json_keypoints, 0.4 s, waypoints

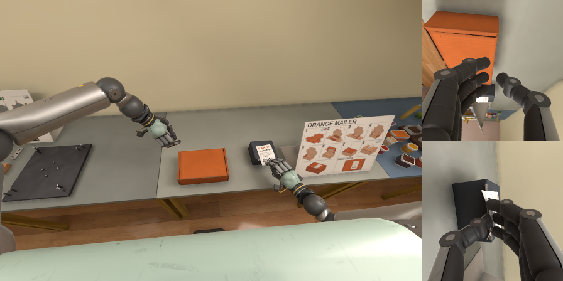R 446 -327 89, 91 36 -22, 24 0 97, 0, tips 0 -6 143, 23 1 145, 0 6 147, -23 3 144. L 550 129 192, 1 -44 -90, 100 2 0, 10, tips 0 15 145, 23 -13 147, 0 -13 147, -23 -13 146. Base. Head -5 54. Camera 129 -7 761, 58 -5 -81, -8 -100 0
{"right": {"points": [337.5, -369.4, 116.3, 443.9, -326.6, 79.7, 448.7, -326.7, 99.1], "thumb": [0.0, -6.0, 142.7], "index": [23.0, 0.7, 144.7], "middle": [0.0, 6.2, 147.0], "ring": [-23.0, 3.5, 144.5]}, "left": {"points": [549.1, 182.2, 299.5, 565.0, 129.3, 192.0, 535.5, 128.9, 191.9], "thumb": [0.0, 14.6, 145.0], "index": [23.0, -12.5, 146.7], "middle": [0.0, -12.6, 146.5], "ring": [-23.0, -13.0, 146.4]}, "base": [0.0, 0.0, 0.000], "head": [-0.080, 0.948]}

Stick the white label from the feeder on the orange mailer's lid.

{"right": {"points": [293.0, -383.0, 205.3, 396.8, -339.6, 162.4, 402.8, -339.7, 181.5], "thumb": [0.0, 7.1, 135.7], "index": [23.0, -5.5, 142.1], "middle": [0.0, -10.5, 138.4], "ring": [-23.0, -1.7, 142.1]}, "left": {"points": [547.8, 182.2, 300.2, 564.0, 129.1, 192.8, 534.0, 128.7, 192.6], "thumb": [0.0, 15.1, 144.6], "index": [23.0, -12.9, 146.8], "middle": [0.0, -12.6, 146.2], "ring": [-23.0, -13.4, 146.6]}}
